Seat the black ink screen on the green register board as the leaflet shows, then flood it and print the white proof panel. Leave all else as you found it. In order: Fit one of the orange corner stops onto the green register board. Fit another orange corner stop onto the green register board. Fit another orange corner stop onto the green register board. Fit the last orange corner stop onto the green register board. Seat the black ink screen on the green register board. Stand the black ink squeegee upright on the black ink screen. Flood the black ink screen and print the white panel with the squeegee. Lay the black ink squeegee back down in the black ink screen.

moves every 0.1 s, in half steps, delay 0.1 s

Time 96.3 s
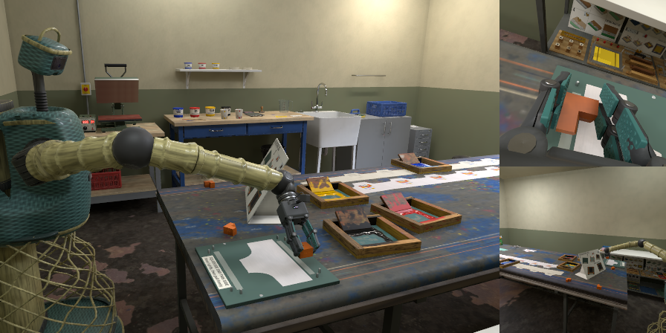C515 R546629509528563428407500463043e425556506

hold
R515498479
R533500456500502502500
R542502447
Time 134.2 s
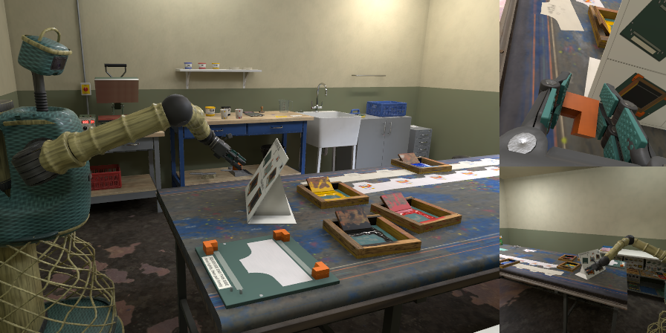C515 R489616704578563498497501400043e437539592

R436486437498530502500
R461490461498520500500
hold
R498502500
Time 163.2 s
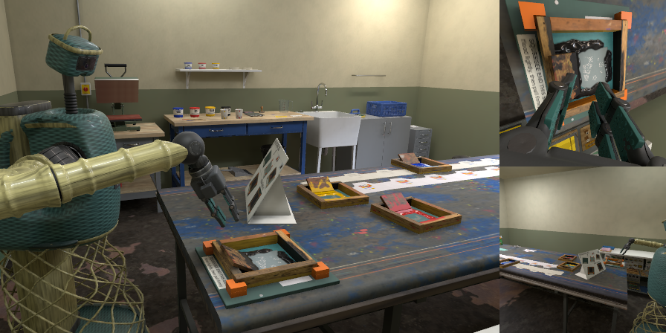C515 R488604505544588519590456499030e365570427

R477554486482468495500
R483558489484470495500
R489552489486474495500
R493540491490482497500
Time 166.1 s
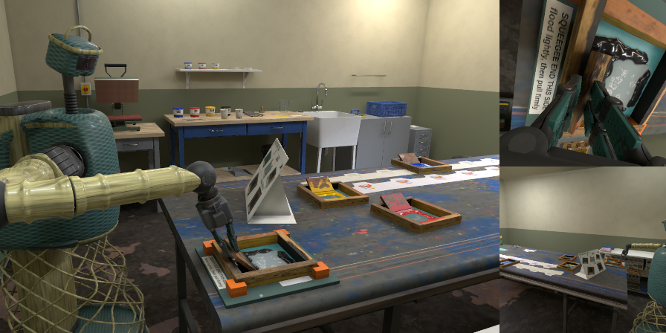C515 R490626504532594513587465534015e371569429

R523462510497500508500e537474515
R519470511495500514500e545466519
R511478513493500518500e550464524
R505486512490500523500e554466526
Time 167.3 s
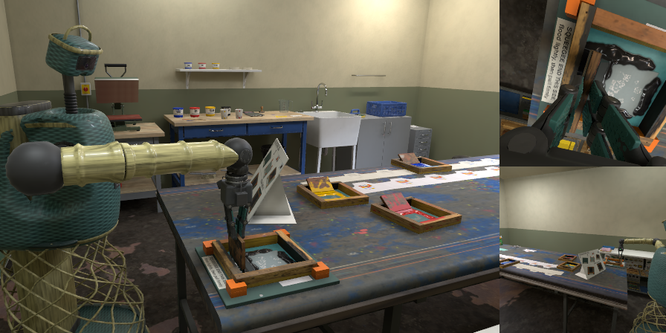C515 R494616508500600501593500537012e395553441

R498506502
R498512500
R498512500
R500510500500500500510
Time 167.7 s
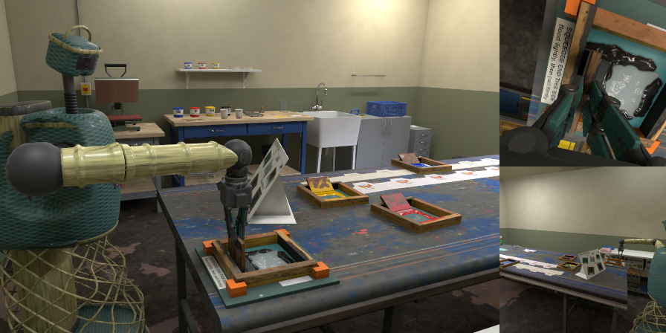C515 R494618508500600501593500537012e395554440

R500504502500500500506
hold
hold
R498502500
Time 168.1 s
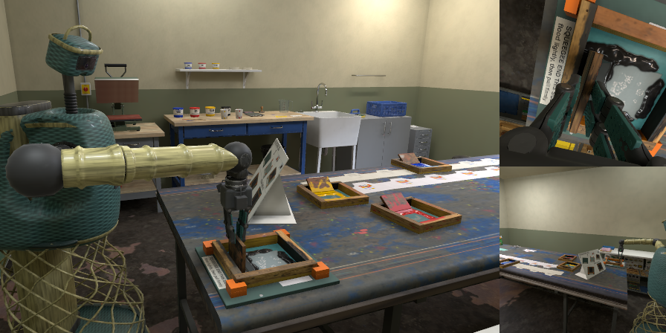C515 R494619508500600501593500537018e395554440

R498516500
R500530500
R500538502
R500534502
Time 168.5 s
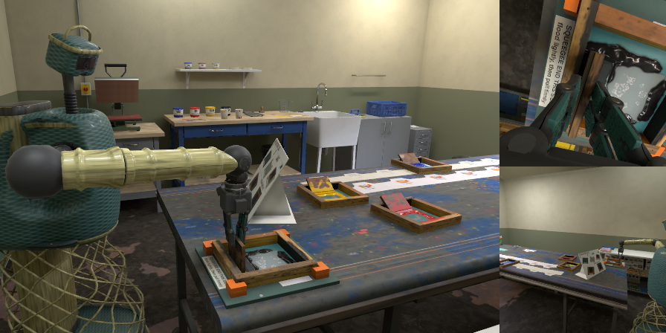C515 R494622507500600501593500537018e395555440

R500520502
R500506502
hold
R498500500498500500482
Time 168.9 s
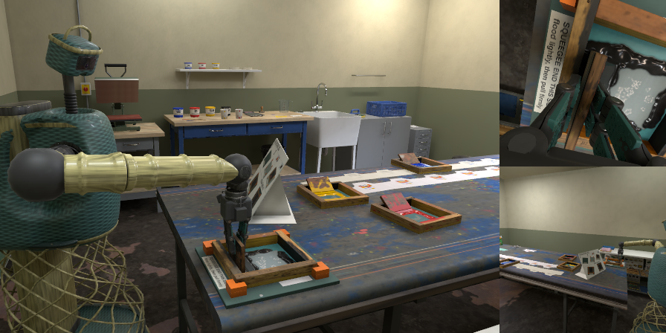C515 R494627508500600501593500537018e396556440

hold
R500498502500500500500
hold
R502498502
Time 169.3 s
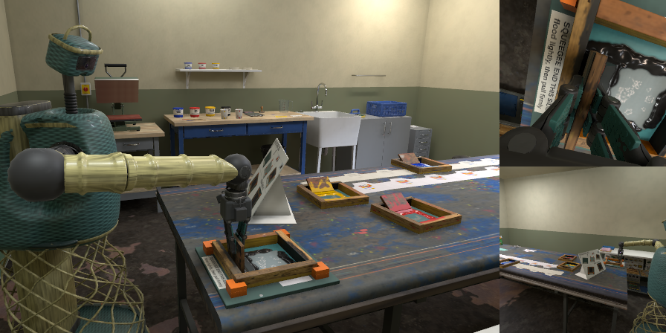C515 R494627508500600500593500537011e396556440

R514500507498500506500
R529500514495500514500
R543500519493500516500
R549502521493500514500
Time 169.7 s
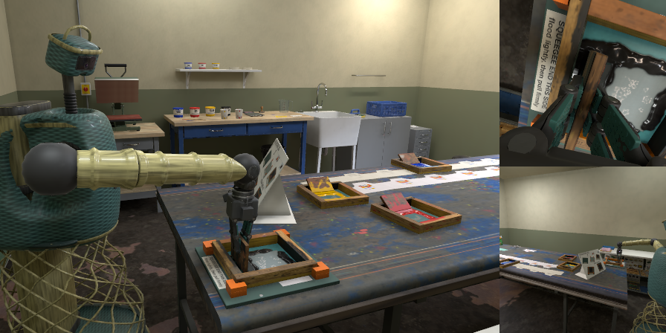C515 R498627509493600498593507536011e401554444

R553502522495500510500
R555502522
R556502524500500500500
R552500524
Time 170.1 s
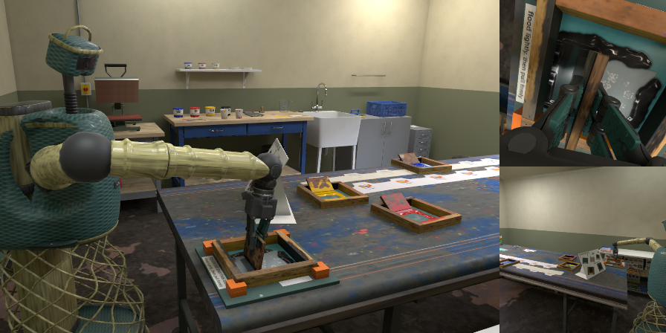C515 R511627514486599495592515536011e418550456

R555500522
R555502522
R553502522
R552502524
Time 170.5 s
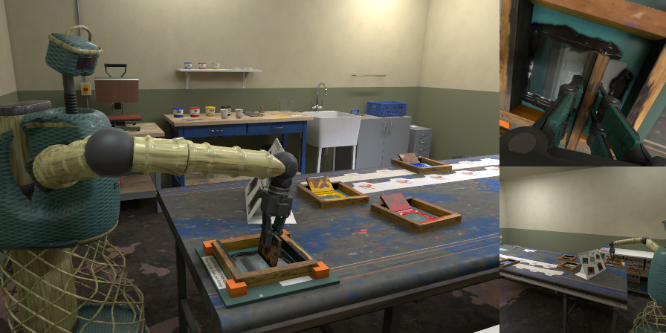C515 R521627518486599495592515536011e425549463

R555502522
R551502520
R531502514
hold
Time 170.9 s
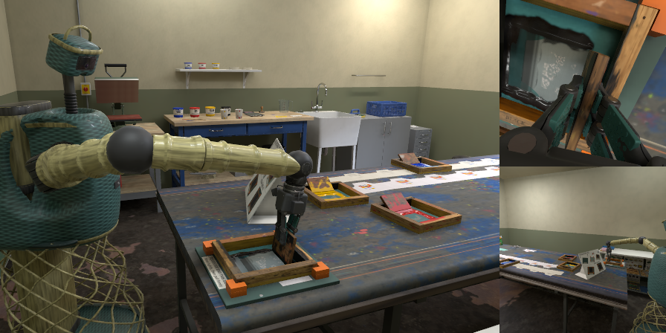C515 R532627523486599495592515536011e434550472

hold
hold
R492490495505500484500
R488478495512500471500e440504436
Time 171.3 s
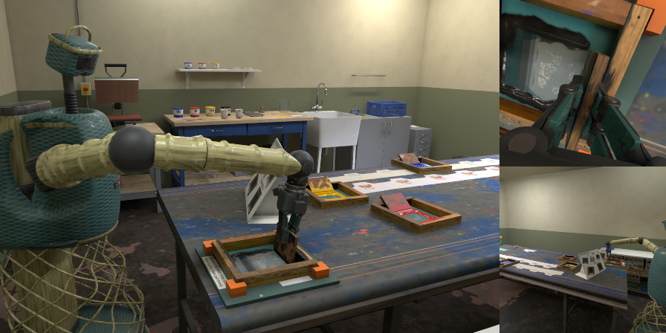C515 R533627523488599496592513536011e435550473

R490476495514500465500
R500486500514500465500
R502504502512500469500
R496516500510500475500
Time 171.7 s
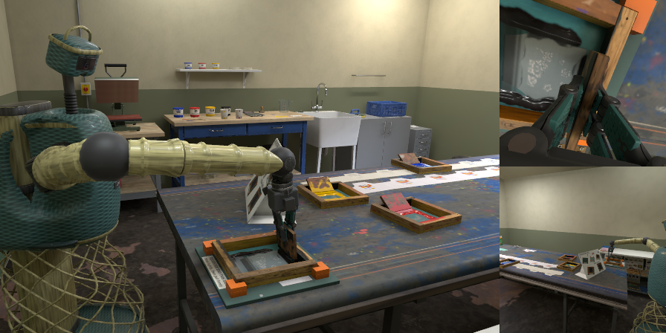C515 R532625523515599506592484536011e421552458

R492520497507500482500
R494518500505500490500
R492514499
R486514497
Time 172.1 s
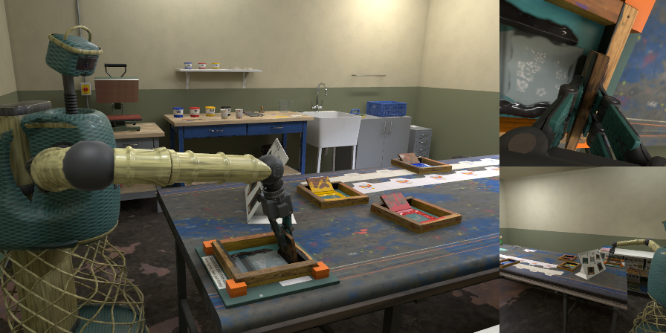C515 R531628522524597510590474535011e417555454

R476514492
R467512488
R459512483
R455512483
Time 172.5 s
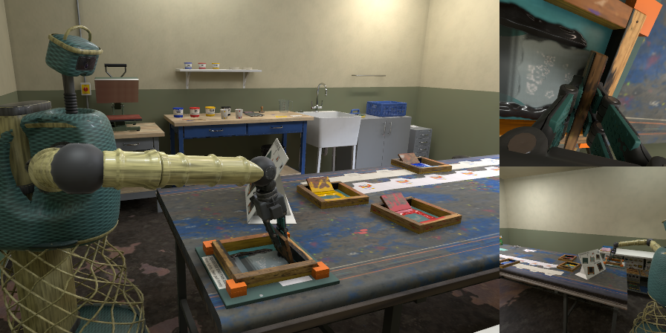C515 R525628520526596511589472535012e410556449

R453512481
R451512481
R451512481
R449512480
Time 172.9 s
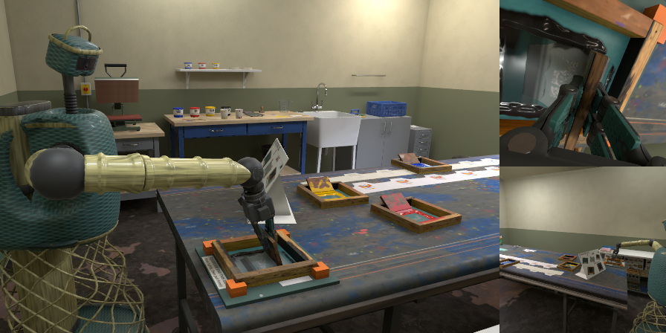C515 R515628516526596511589471535011e402558443

R451512481
R451512479
R451510479
R451510481
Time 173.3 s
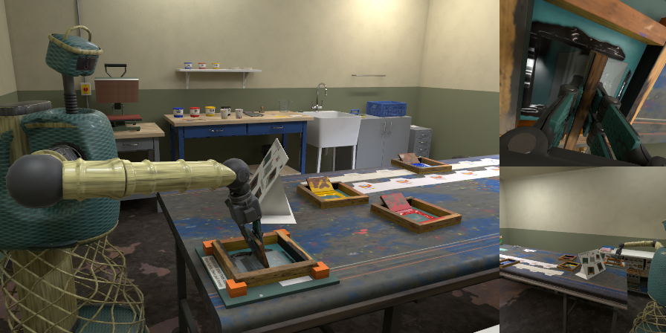C515 R507628513526596511589471535011e395560439

R451510481
R453510483
R459506485
R469502488497500508500
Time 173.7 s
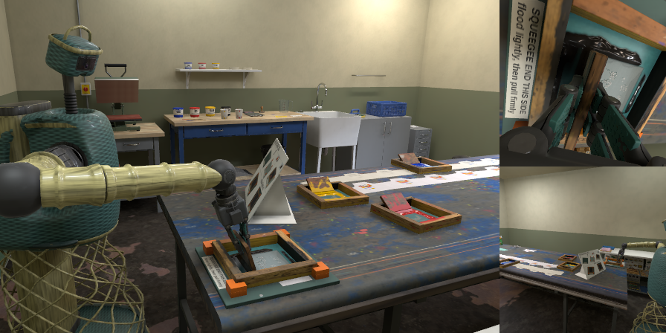C515 R497628509526596511590472535012e386563434

R486498495493500518500
R504494502488500529500
R517494509486500535500e583462544
R519496511488500531500e577468543
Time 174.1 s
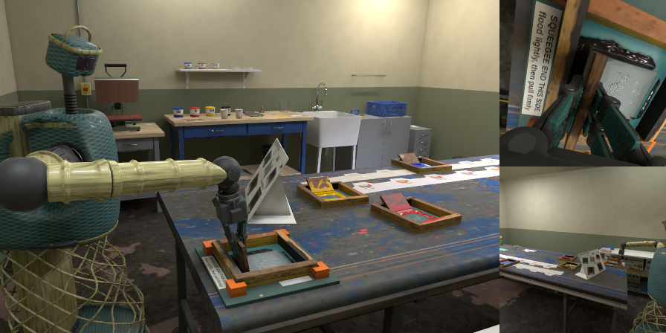C515 R496628508512599505592487536011e389560436

R510498507493500520500
hold
hold
R500498500500500500510
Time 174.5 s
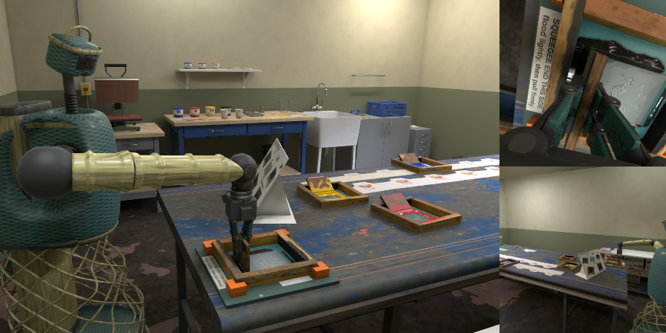C515 R498627509500600501593500536011e399556442

R502498502500500500506
hold
hold
R498496500
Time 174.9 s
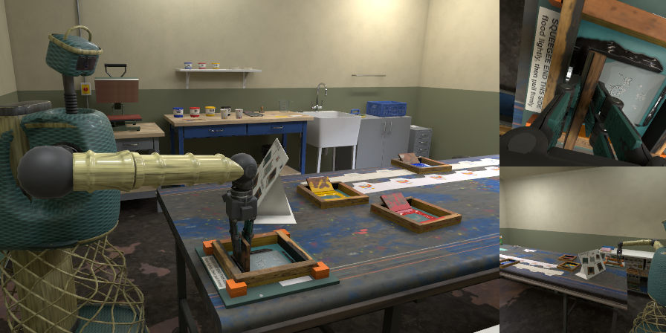C515 R498627509500600501593500536018e399556442

R500480500
R500462500
R500458502
R500464502
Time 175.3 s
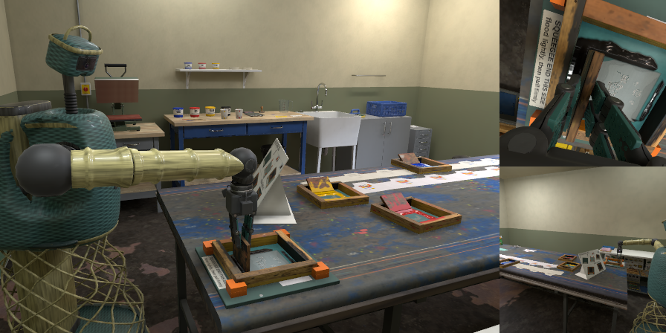C515 R498622509500600501593500536018e399554442

R500480502
hold
hold
R500500500500500500482
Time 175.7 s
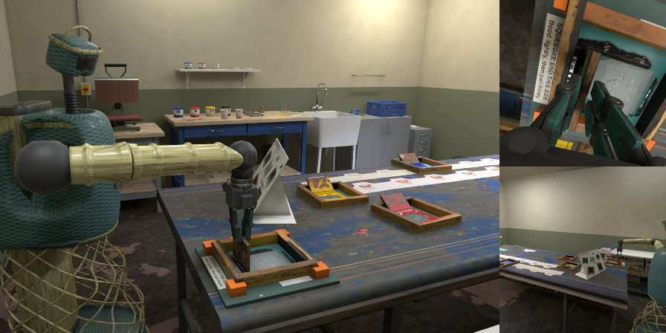C515 R498618509500600501593500536018e398553442

hold
hold
hold
R498498502500500498500
R488494497505500486500
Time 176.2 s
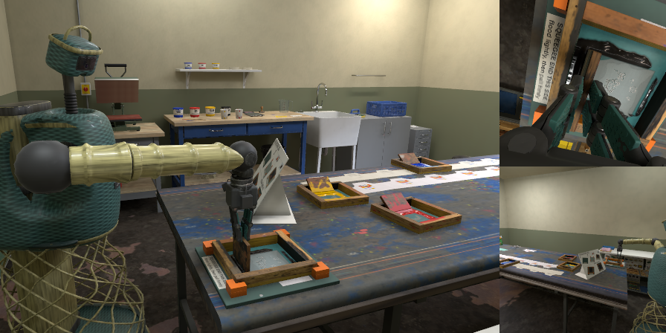C515 R498618509500600501593500536011e398553442

R478490492510500475500
R473492490512500467500
R475498490512500465500
R478504492514500467500
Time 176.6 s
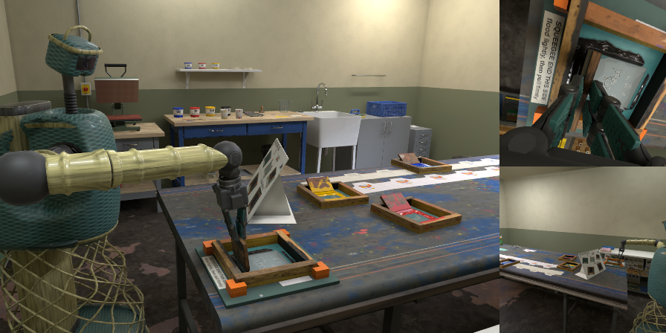C515 R494617508516598506592482536011e386558436

R478508492514500467500
R478512492512500467500
R478514492512500467500
R480518495514500467500
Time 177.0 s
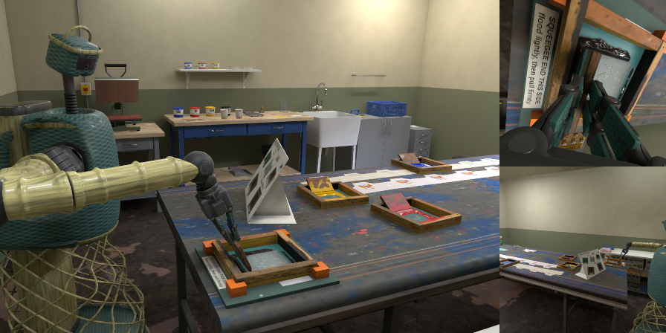C515 R490619506540590516584457533011e368571428

R482522495514500467500
R482524493512500467500
R482526493512500465500
R484528495512498465500
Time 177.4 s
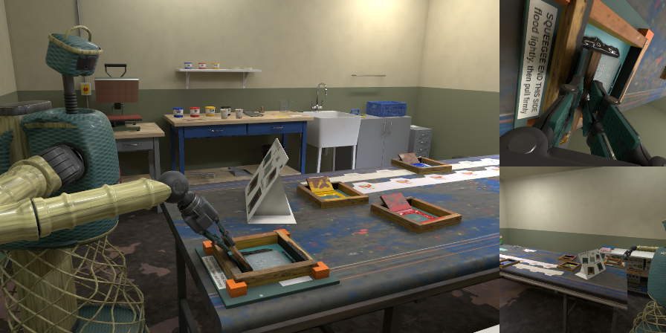C515 R486624504561575524570434527011e351584424

R486526497512498469500
R492518499509500481500
R496512500
hold
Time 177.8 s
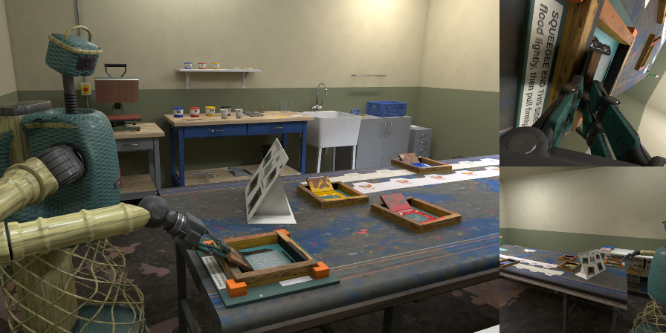C515 R484629504575558530554419521011e337594424

R500504500498500500510
R500502500498500500506
hold
hold
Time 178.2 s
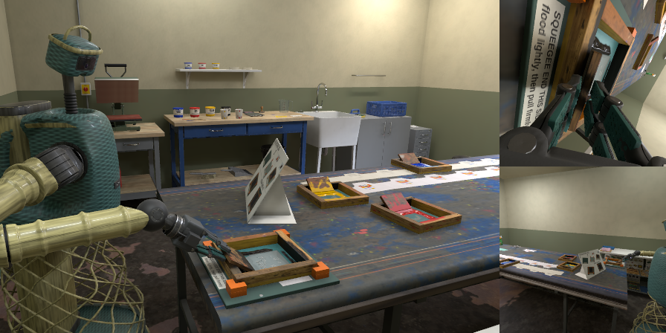C515 R483630503576558530554418521018e336595424

R498498502
R490492499
R480484493
R471476488
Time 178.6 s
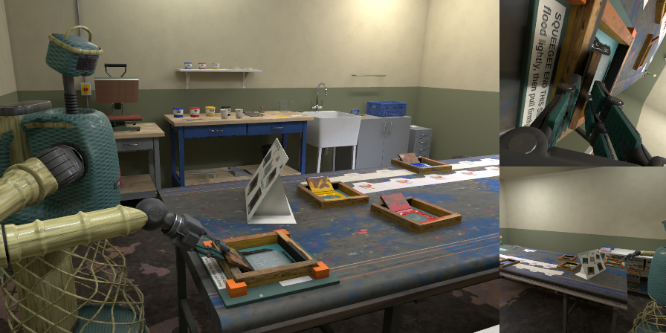C515 R482629503576558530554418521018e335595424

R465466488500500502540
R459442487497500510540
R459416485493500518540
R465402488491500521540
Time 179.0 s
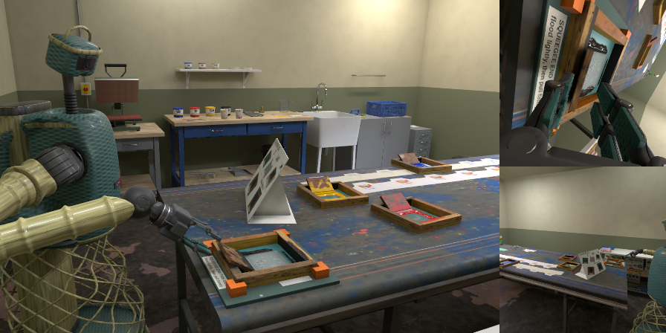C515 R474619500573562529558421522049e328600425

R472396492492500522540
R476394492492500522540
R478400492492500522500
R486438497495500514500
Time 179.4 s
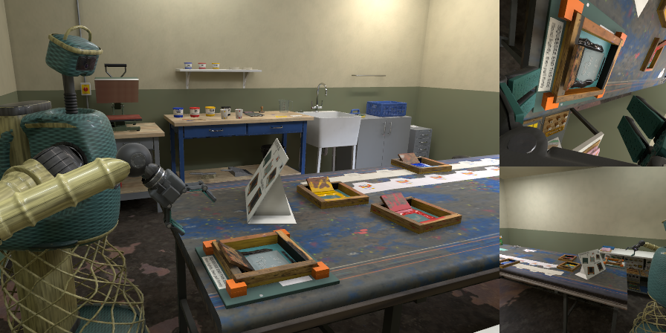C515 R467595497561575524570434527112e335594424

R496478500
R500498502
hold
hold
